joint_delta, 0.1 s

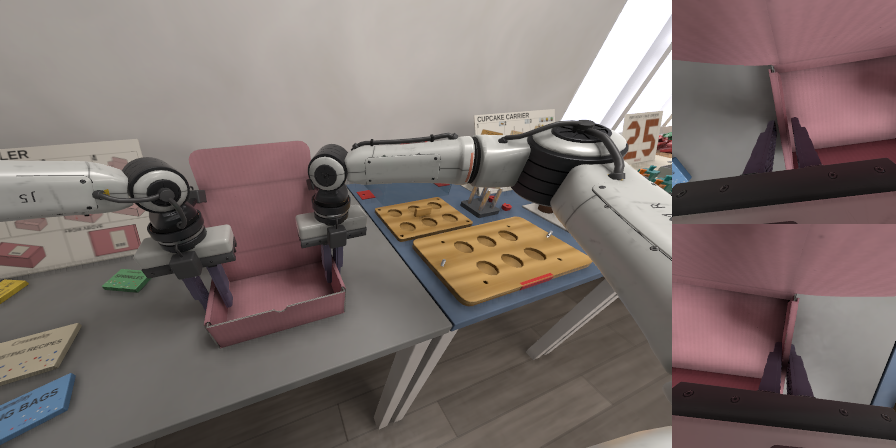R joints 102 28 -103 92 100 -83 61, 485 -119 37, -1 0 -100, 0 -100 0, 8. L joints 114 26 -119 94 -68 72 -121, 480 121 45, 0 0 -100, 0 -100 0, 26. Torso joints 295. Base. Camera 154 -26 439, 77 -24 -60, -29 -96 0

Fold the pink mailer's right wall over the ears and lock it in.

R499502500503499503501492 L550504521493541547485500 T501 B500500500
